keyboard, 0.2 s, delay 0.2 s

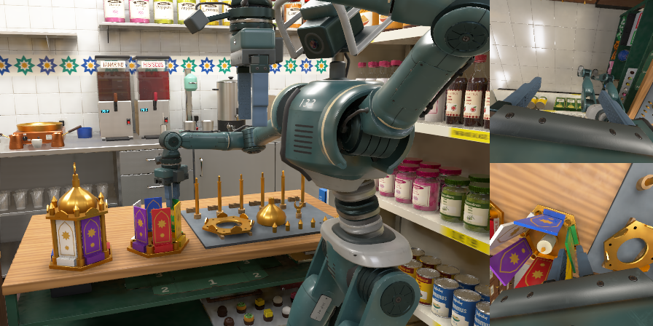R -244 404 1419, 0 100 0, 62 0 78, 20. L 10 54 668, 0 100 0, -17 0 99, 110. Base. Camera 538, 0 19 98, 100 1 0

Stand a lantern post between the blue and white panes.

R> d1 r30 w4 q1
